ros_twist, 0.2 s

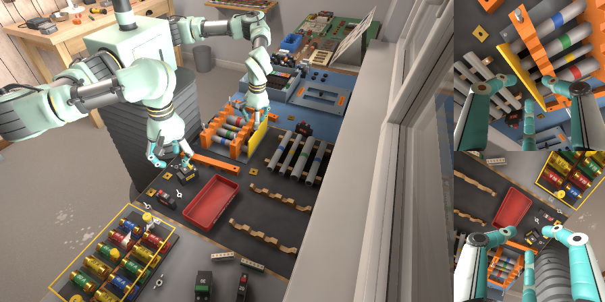R 448 -337 1011, 0 0 -100, -100 0 0, 50, tips 0 -33 147, 28 16 147, -29 17 147. L 520 56 887, -2 5 -100, -100 1 2, 49, tips 0 32 147, 28 -16 147, -28 -16 147. Base. Camera 812 -667 1492, -36 61 -70, 88 48 -4

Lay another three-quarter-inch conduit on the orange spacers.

right_twist: {linear: {x: 0.000, y: 0.000, z: 0.000}, angular: {x: 0.00, y: 0.00, z: 0.00}}
right_gripper: {position: 0.050}
right_thumb: {thumb_x: 0.000, thumb_y: 0.000, thumb_z: 0.000}
right_index: {index_x: 0.000, index_y: 0.000, index_z: 0.000}
right_middle: {middle_x: 0.000, middle_y: 0.000, middle_z: 0.000}
left_twist: {linear: {x: 0.225, y: 0.007, z: -0.004}, angular: {x: -0.09, y: -0.20, z: 0.00}}
left_gripper: {position: 0.049}
left_thumb: {thumb_x: 0.000, thumb_y: 0.000, thumb_z: 0.000}
left_index: {index_x: 0.000, index_y: 0.000, index_z: 0.000}
left_middle: {middle_x: 0.000, middle_y: 0.000, middle_z: 0.000}
cmd_vel: {linear: {x: 0.000, y: 0.000}, angular: {z: 0.00}}
